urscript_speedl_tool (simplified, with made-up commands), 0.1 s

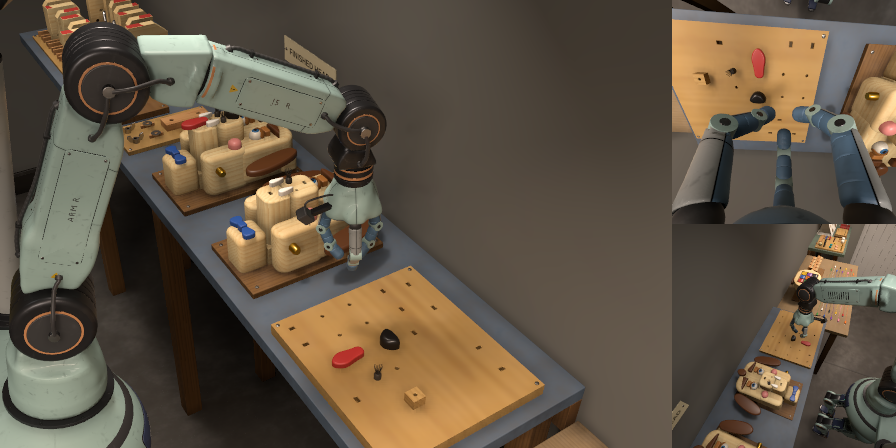R 37 786 984, 0 100 0, -11 0 99, 24, tips 0 -20 147, 17 10 147, -17 10 146. Base. Camera 957, 1 59 80, 100 -2 0

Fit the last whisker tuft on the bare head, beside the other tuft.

speedl(in_tool([-0.055, -0.198, 0.127, 0.01, 0.02, -0.24]), a=5)
rq_move(212)
set_thumb([0.000, 0.000, 0.000])
set_index([0.000, 0.000, 0.000])
set_middle([0.000, 0.000, 0.000])
set_base([0.000, 0.000, 0.00])
